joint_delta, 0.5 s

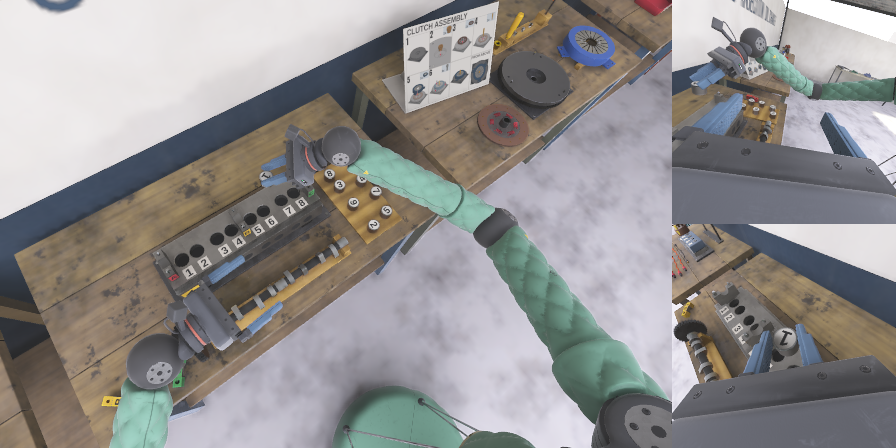R joints 53 32 -42 98 -108 61 -13, 911 -64 231, 45 71 -55, 85 -53 0, 34. L joints 37 48 -31 121 119 -46 136, 668 103 313, 9 -99 -7, -100 -9 3, 110. Torso joints 577. Base. Camera 481 118 983, 28 -30 -91, -59 -80 8

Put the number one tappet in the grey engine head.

R532403454442544509419491 L500500500501499500501500 B500500500
